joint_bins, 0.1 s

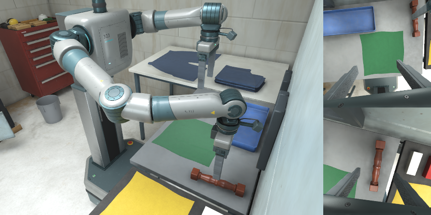R joints 77 21 -70 55 71 -95 24, 782 -220 112, 0 0 -100, 12 -99 0, 94. L joints 98 17 -82 91 -82 100 -100, 606 18 304, 0 0 -100, 9 -100 0, 109. Torso joints 724. Base. Camera 905 -759 707, -47 69 -55, 84 55 -3

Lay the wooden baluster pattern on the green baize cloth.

125 127 128 126 126 132 127 129 124 136 125 131 124 125 146 183 128 128 128 128
